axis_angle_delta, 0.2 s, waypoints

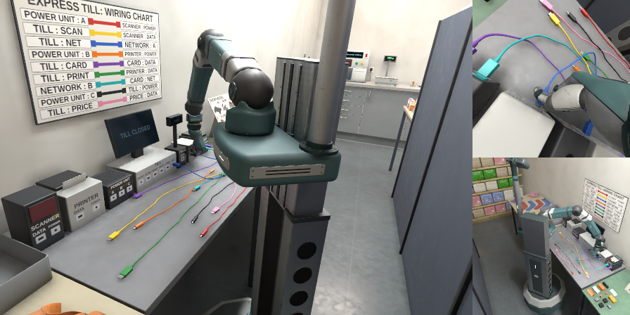R 161 -569 844, 41 -36 -84, -57 62 -54, 0, tips 54 53 111, 21 44 121, 5 37 70. Base. Camera 291 746 1343, -24 -90 -36, -97 24 5

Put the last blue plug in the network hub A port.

position: -0.2 0.7 0.0; rotation: -1.00 -0.02 0.01 0.5; thumb: 0.9 0.2 -0.5; index: 0.0 -0.3 -0.1; middle: 0.0 0.1 0.0
base: 0.0 0.0 0.0
